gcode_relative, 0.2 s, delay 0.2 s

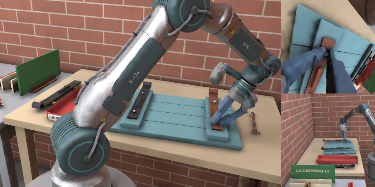R 410 -330 57, -6 45 -89, -13 88 45, 10. Base. Camera -460 -280 518, 88 23 -41, 27 -96 4

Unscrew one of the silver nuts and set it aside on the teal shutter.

G91 G1 X-0.9 Y-1.4 Z1.3 A-1.4 B-0.7 C7.3 S10.3
